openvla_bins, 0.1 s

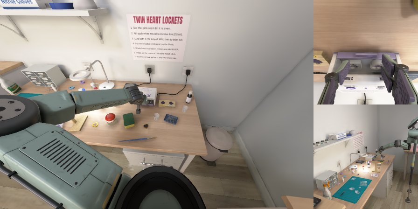R -97 -14 748, 5 12 99, -100 -6 6, 62. Base. Head 4 45. Camera 576, 0 -71 -71

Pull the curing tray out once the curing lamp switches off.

128 130 133 128 128 128 124 128 128 128 128 128
